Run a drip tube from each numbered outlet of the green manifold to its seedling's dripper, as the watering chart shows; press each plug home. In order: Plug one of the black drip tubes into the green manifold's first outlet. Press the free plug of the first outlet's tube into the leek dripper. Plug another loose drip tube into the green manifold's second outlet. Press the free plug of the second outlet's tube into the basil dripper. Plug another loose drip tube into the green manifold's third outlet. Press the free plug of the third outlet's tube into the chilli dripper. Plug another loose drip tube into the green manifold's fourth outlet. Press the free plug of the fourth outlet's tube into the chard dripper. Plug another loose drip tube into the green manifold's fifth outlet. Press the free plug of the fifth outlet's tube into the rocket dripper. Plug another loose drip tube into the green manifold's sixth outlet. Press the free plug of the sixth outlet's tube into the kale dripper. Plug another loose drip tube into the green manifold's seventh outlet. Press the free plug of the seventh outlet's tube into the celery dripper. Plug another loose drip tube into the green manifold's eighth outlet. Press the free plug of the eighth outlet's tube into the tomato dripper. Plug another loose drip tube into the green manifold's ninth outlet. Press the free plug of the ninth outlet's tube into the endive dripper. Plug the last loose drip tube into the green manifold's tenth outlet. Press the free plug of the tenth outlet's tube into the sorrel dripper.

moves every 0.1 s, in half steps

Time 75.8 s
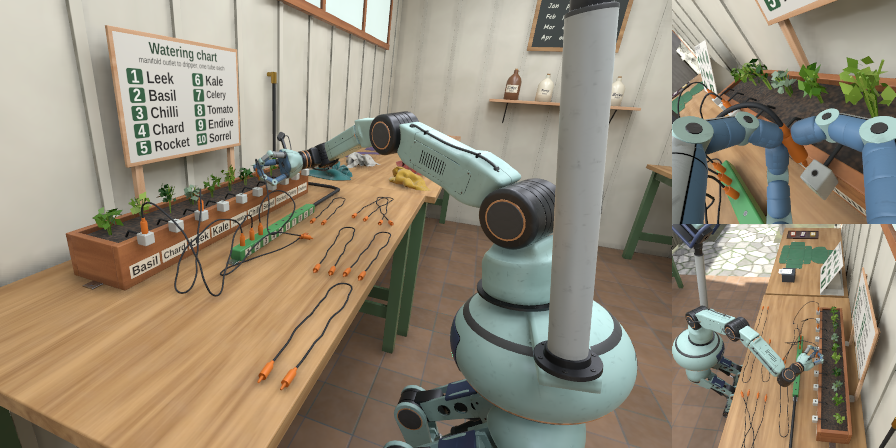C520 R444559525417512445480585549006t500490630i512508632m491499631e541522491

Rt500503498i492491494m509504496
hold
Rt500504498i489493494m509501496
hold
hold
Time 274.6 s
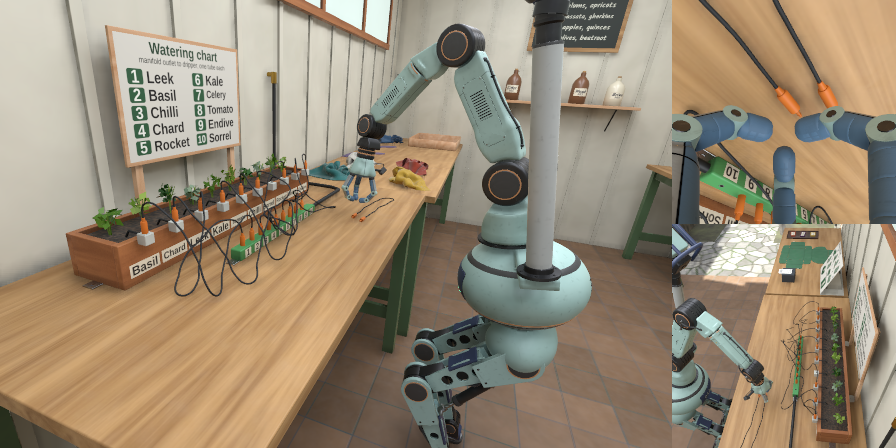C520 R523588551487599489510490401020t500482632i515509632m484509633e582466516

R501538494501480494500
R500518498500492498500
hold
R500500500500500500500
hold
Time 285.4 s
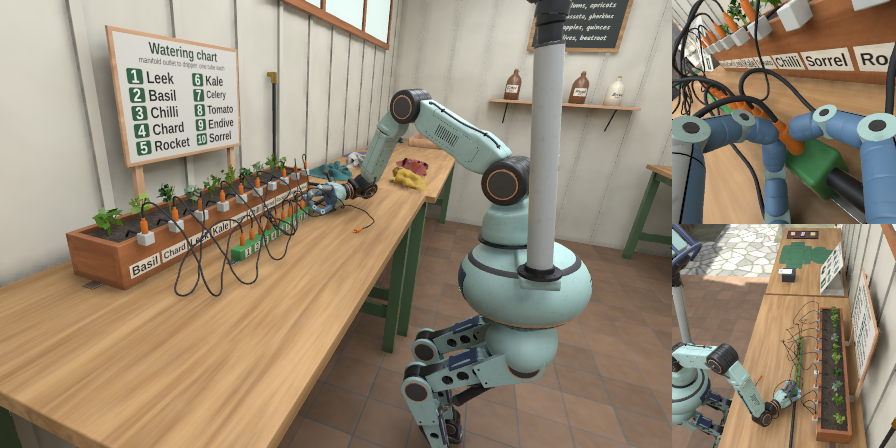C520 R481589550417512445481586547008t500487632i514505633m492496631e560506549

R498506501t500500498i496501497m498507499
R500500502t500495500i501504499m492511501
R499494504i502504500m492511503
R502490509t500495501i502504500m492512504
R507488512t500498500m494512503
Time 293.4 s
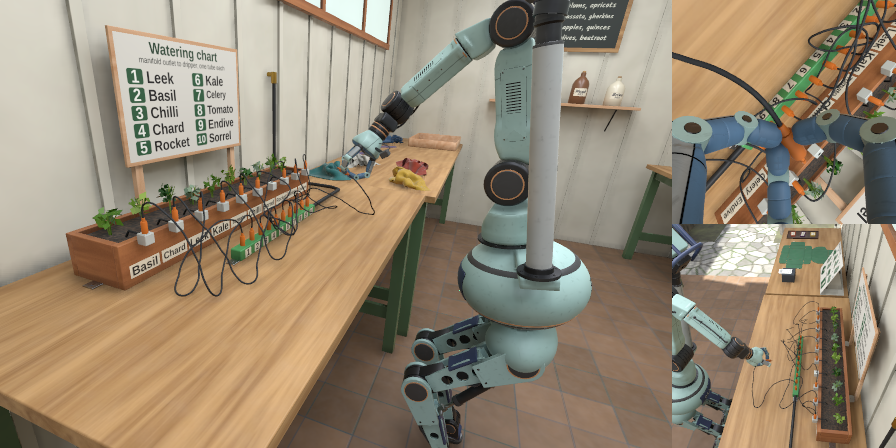C520 R510556523441578480419442511007t500490630i512509632m490500631e607455498

R466480518447556507500
R466484518445554505500
R464490520443552504500
R462494519441552506500
R462498519441550506500
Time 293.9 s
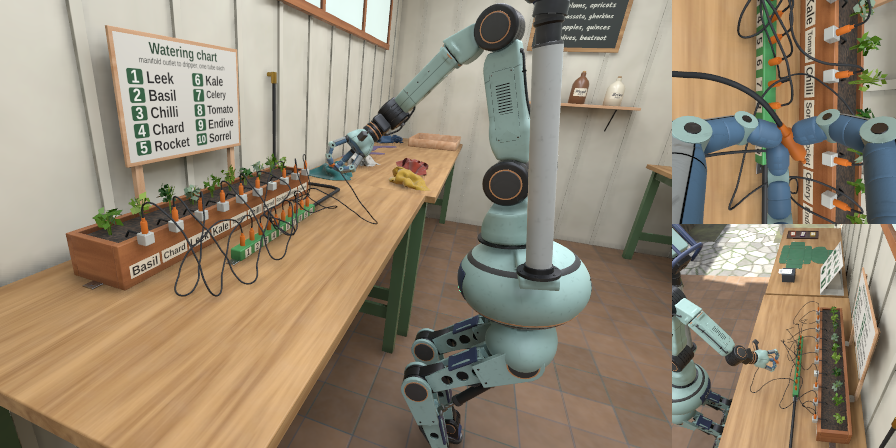C520 R500553529426563475444463574007t500490630i512509632m490500631e600457502

R462500521439548505500
R460502521439546505500
R458502520436544507500
R458502520436542507500
R456502520436542509500
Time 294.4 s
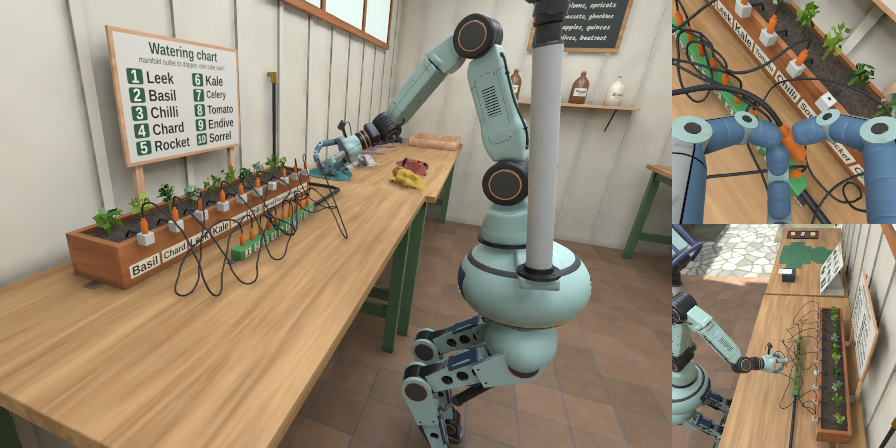C520 R488552534414545477482516597007t500490630i512509632m490500631e591461510

R454504519436542509500
R451506521434540510500
R449506522434538510500
R443508523433538512500
R431518522436534515500
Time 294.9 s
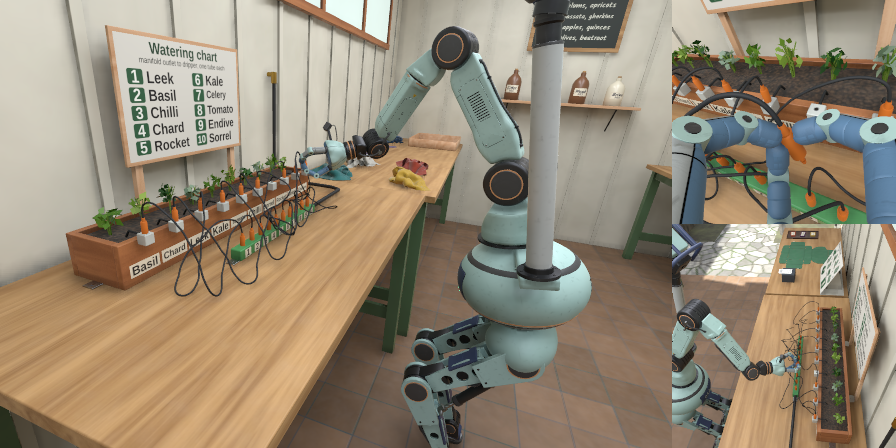C520 R473554541404525488509571570007t500490630i512509632m490500631e579468516

R416528522445528515500
R410530521466514514500
R412524515484504513500
R436514509498500510500
R459504506
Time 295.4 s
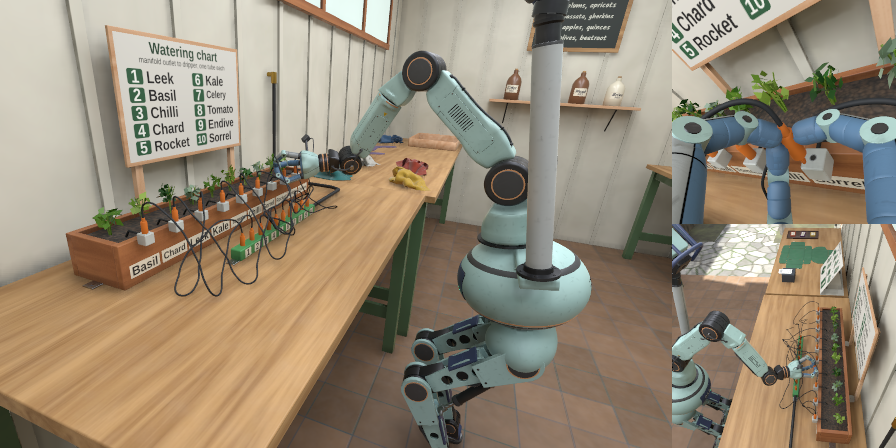C520 R453559545401513492507585552007t500490630i512509633m490500631e562482523

R481500501t500506496i486490490m512499492
R494500499501500502500t500503499i489492494m509501496
hold
Rt500504498i489492493
Rm509500495
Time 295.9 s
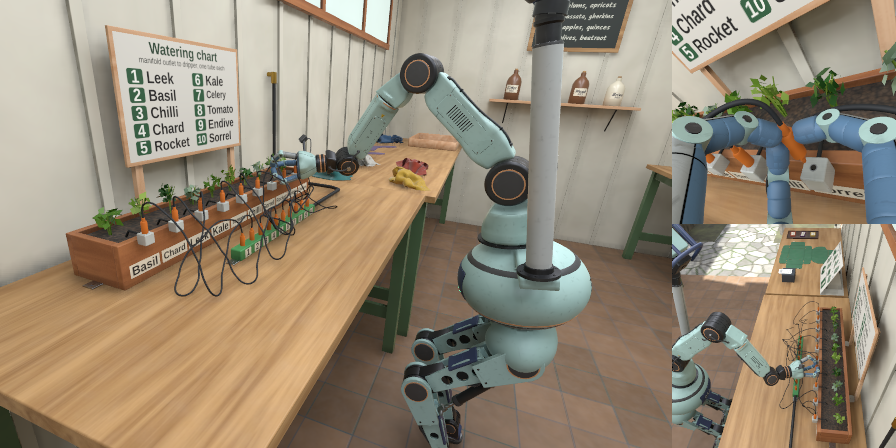C520 R451559545401511492506585552007t500490631i512509634m490500631e561484523

hold
R500504502500500502500
R499510504499498504500
R499514504499498504500
R499514504497500505500
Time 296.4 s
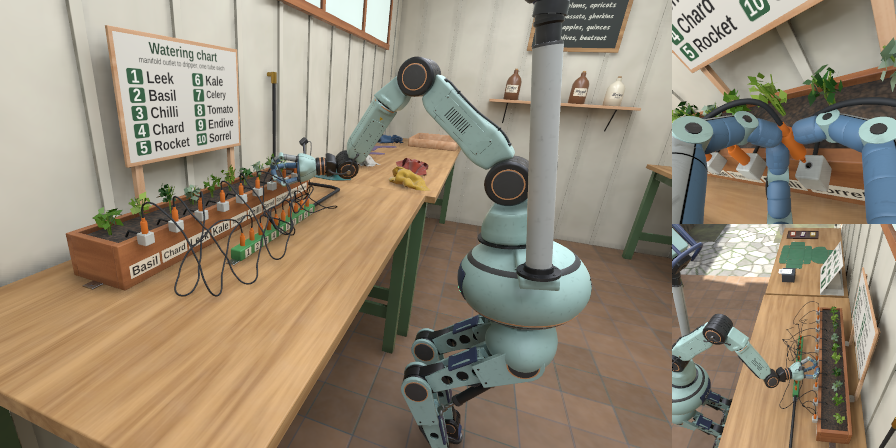C520 R451562546401509491503586551007t500490631i512509634m490500631e560486524

R500512502
R498510500
R495508497
R495508497
R498510500
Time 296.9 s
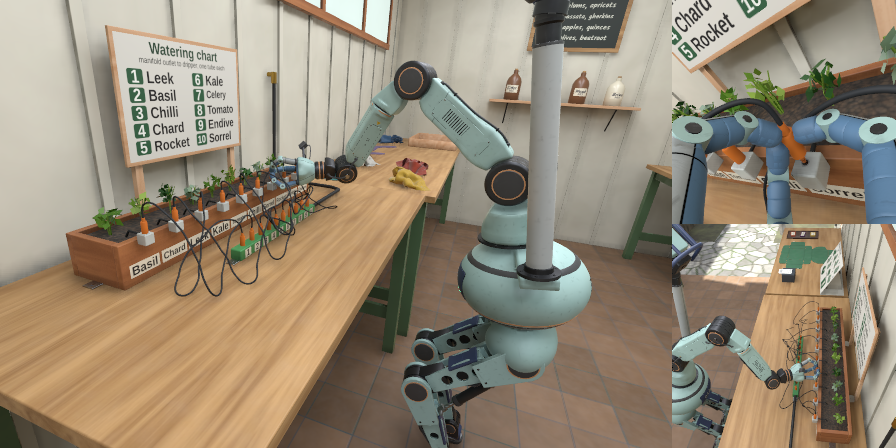C520 R450564546401508491502586551007t500490631i512509634m490500631e557488525

R500514500
R500518500
R500524500t500505497i488491491m510500494
R500530500t500506496i486491490m511500493
R500532502500500498500t500508495i485491489m512501492
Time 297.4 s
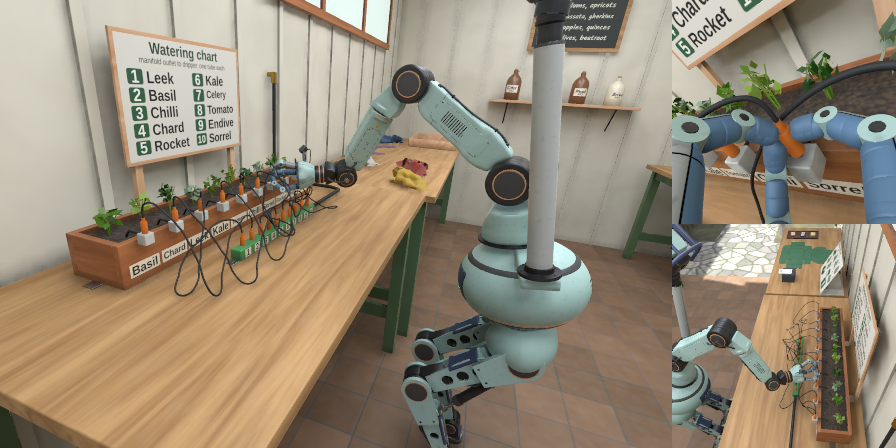C520 R450567545401507491501586551008t500487632i513505633m491496631e556491526

R500528502i484492489
Rm512502493
hold
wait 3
R498512501t500509495i486494490m508500494
R500506500t500503498i493499495m501504498
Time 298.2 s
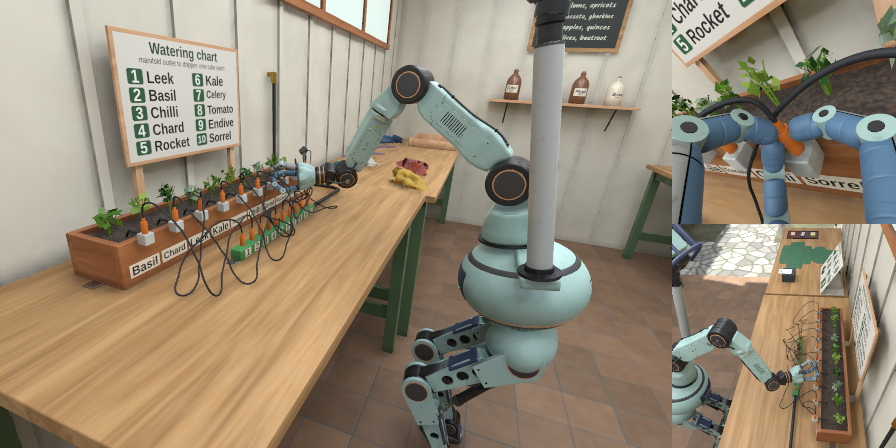C520 R451568545401508491502586551009t500487632i513505633m491495630e556491526

R500502500t500496500i501503498m492509501
R502500500t500493501i504505499m489510502
R506496501t500493501i504505499m489511503
R512490501i504503500m491511504
R522484502t500499500i502501500m494510503
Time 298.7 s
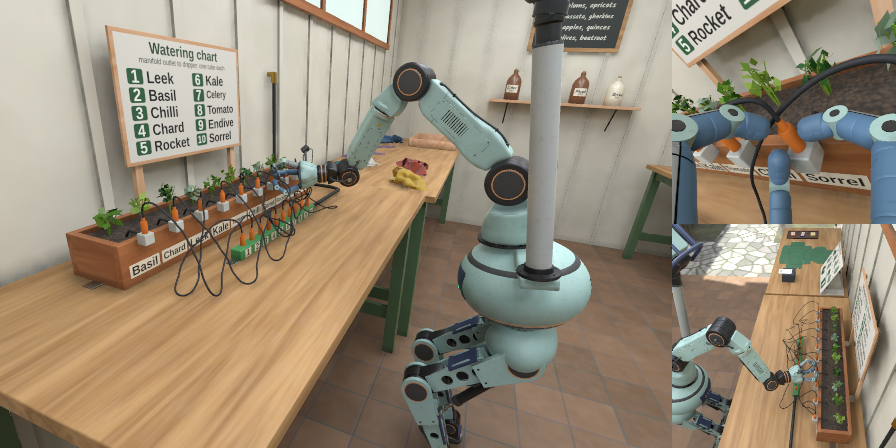C520 R453566545401508491502586551026t500479632i517510632m480508632e557489526

R533480500m500506501
R549474502499502498500m503501500
R564468506498502493500
R577450507496500491500m503498500
R582436509497498487500
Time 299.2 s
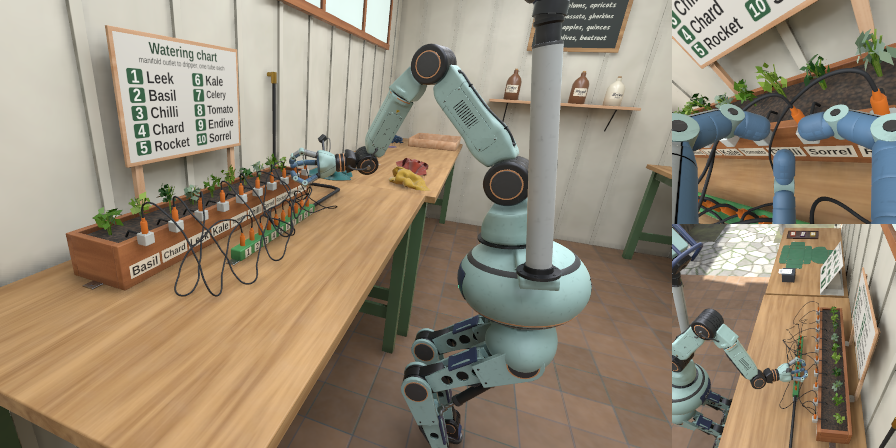C520 R469556547401513492507587549025t500480632i518510632m482511633e568477523

R584428501497494481500
R586430493498490477500
R594444487499490471500
R602460480500492467500
R607468476503496466500
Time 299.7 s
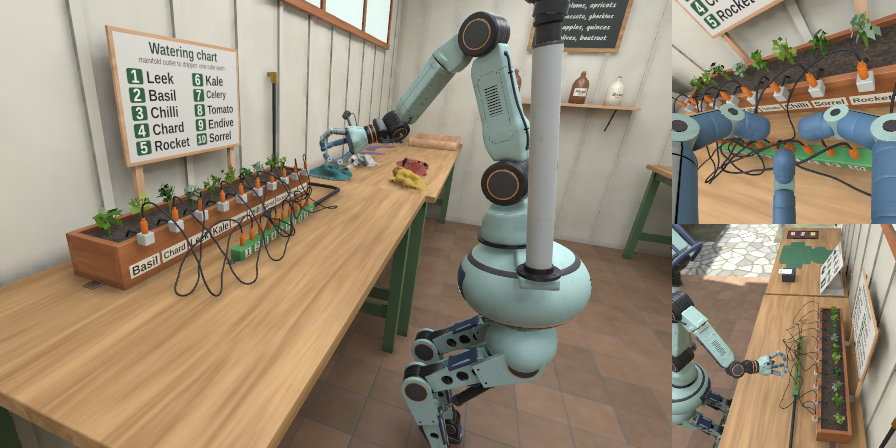C520 R495542543408536485525583549024t500480632i518510632m483510633e594460509

R605474475507500465500
R597480477510504468500
R582484479511506474500
R559488486509504482500
R537494493507502489500
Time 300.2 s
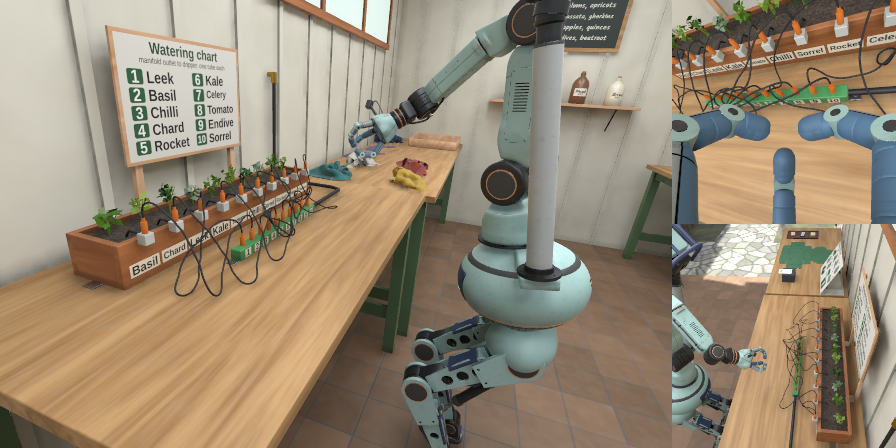C520 R517538538418556492544572554024t500480632i518510632m483510633e615454489

R515498498
R504500499501500496500
hold
hold
hold
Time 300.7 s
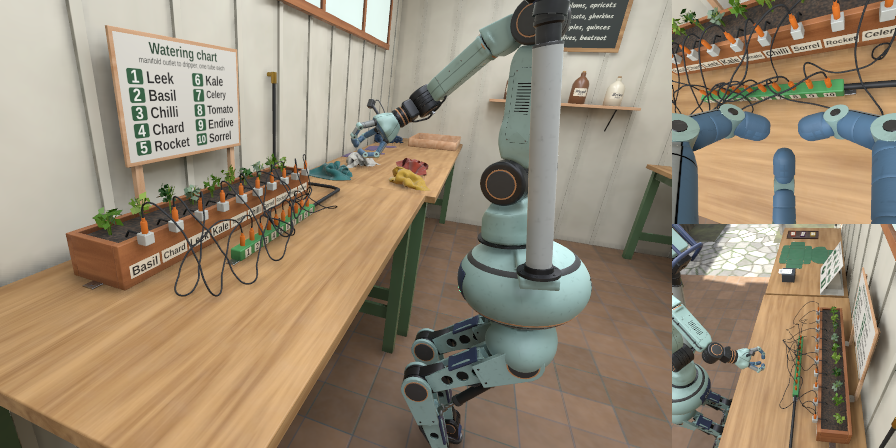C520 R518538538419558493545570555024t500480632i518510632m483510633e617454487

hold
hold
hold
hold
hold
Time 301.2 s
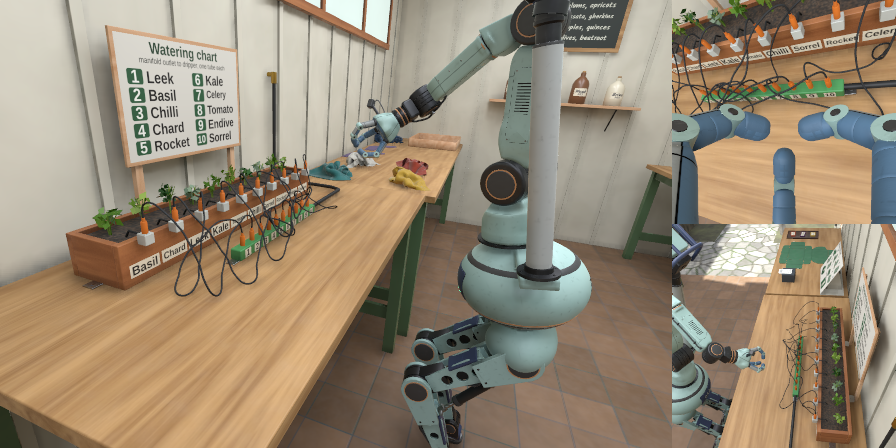C520 R518538538419558493545570555024t500480632i518510632m483510633e617454487

done
